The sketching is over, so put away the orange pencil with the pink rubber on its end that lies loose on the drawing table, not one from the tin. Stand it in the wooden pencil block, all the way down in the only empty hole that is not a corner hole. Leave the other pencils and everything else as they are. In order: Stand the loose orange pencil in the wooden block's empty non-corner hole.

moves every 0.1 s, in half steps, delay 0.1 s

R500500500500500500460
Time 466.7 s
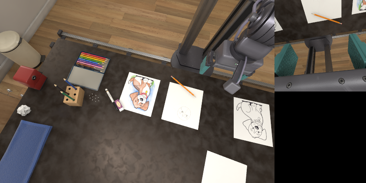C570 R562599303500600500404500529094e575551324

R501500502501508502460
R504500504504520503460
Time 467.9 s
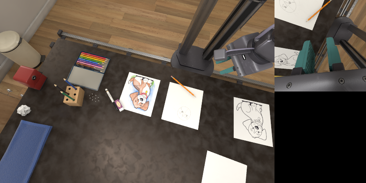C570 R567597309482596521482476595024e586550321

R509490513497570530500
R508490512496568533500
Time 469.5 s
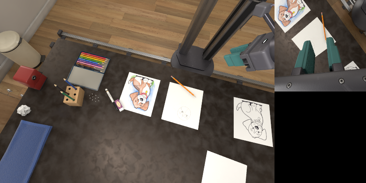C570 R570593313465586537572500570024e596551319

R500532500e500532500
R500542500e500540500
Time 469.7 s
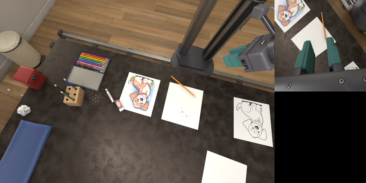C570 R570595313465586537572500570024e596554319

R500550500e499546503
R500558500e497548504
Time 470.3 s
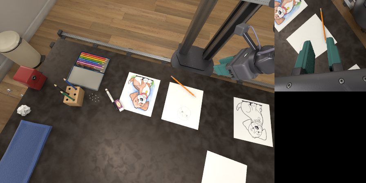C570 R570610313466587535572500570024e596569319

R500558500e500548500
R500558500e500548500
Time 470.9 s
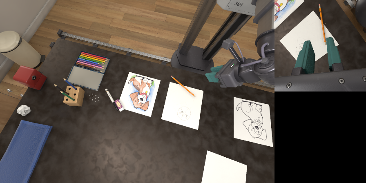C570 R570625313466587535572500570024e596584319

R500558500e498548501
R500558500e500548500
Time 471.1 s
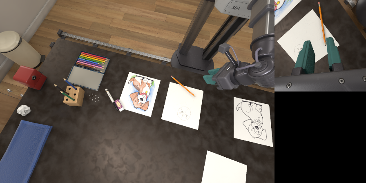C570 R570630313466587535572500570024e596589319

R500558500e500548500
R500558500e500548500
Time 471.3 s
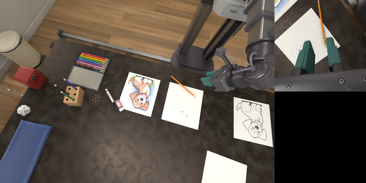C570 R570635313466587536572500570024e596594319

R500560500e499548503
R500562500e499548503
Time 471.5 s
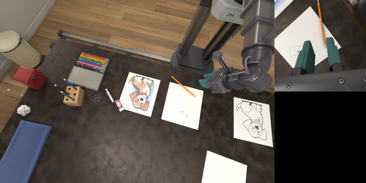C570 R570640313466587536572500570024e596599319

R500558500e500548500
R500560500e500548500
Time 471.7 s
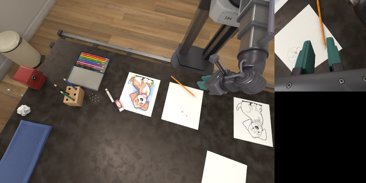C570 R570645313466587535572500570024e595604319

R500558500e500548500
R500560500e500548500
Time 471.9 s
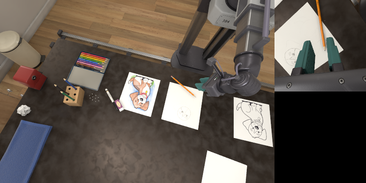C570 R570650313466587535572500570024e596609319

R500558500e500548500
R500556500e500548500
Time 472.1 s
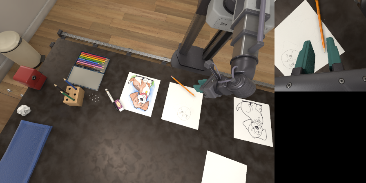C570 R570655313466587535572500570024e596614319

R500550500e502548499
R502542499e503544496
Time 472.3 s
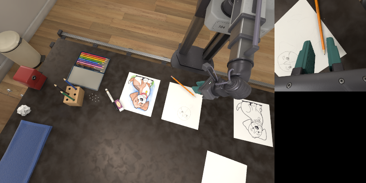C570 R570660313466587536572500570024e596619319

R502530499501500502500e502532499
R500516500e500516500
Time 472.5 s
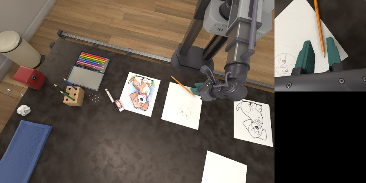C570 R570664313465586537572500570024e596623319

hold
hold
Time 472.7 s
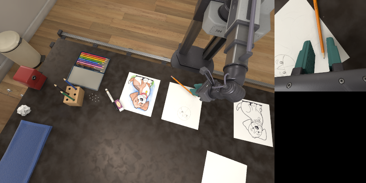C570 R570666313465586536572500570024e596624319

R500500500
R500506500e500506500
R500520500e500520500
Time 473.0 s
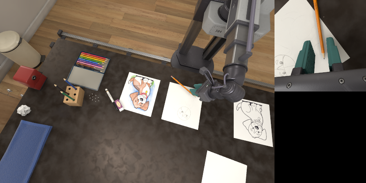C570 R570665313465586536572500570024e596624319

R500538500e500536500
R500546500e500546500
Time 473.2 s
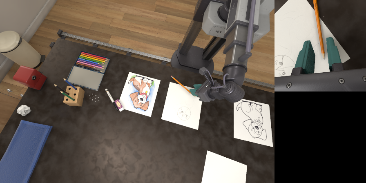C570 R570668313465586536572500570024e596627319

R500542500e500542500
R500526500e500526500
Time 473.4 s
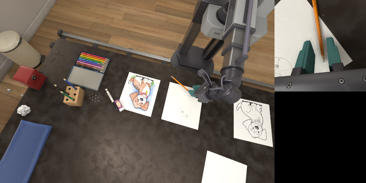C570 R570672313465586536572500570024e596631319

hold
hold
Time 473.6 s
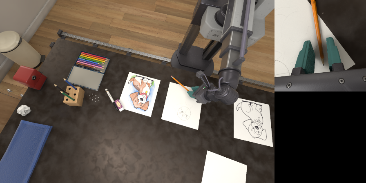C570 R570675313465586536572500570024e596633319

hold
hold
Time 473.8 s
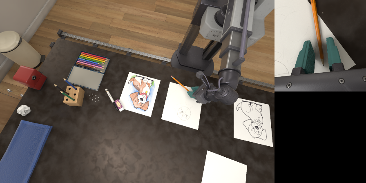C570 R570675313465586536572500570024e596633319

R500500500500500500495
hold
R500500500500500500495
hold
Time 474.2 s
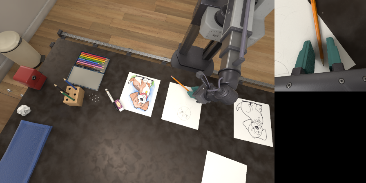C570 R570675313465586536572500570021e596633319

R500500500500500500495
R500500500500500500495
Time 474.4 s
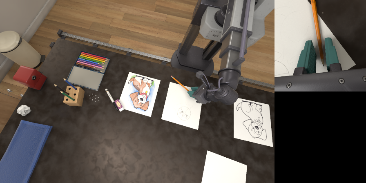C570 R570675313465586536572500570019e596633319

hold
R500500500500500500495
R500500500500500500495
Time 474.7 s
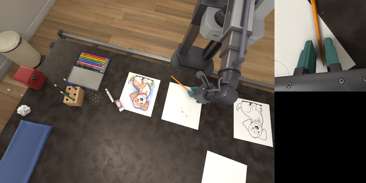C570 R570675313465586536572500570014e596633319

R500500500500500500495
R500500500500500500496
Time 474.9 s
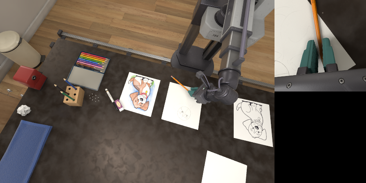C570 R570675313465586536572500570009e596633319

R500500500500500500497
hold
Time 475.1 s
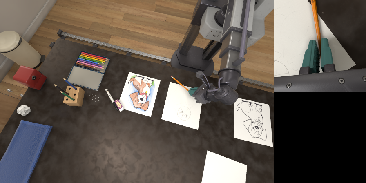C570 R570675313465586536572500570007e596633319

hold
R500500500500500500497
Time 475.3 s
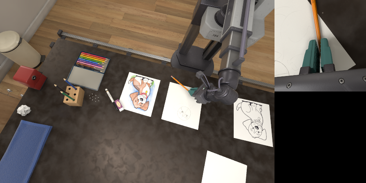C570 R570675313465586536572500570007e596633319

hold
hold
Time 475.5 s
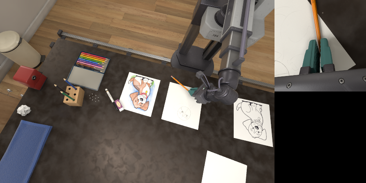C570 R570675313465586536572500570006e596633319

hold
R500492500e500492500
R500480500e500478500
R500462500e500464500
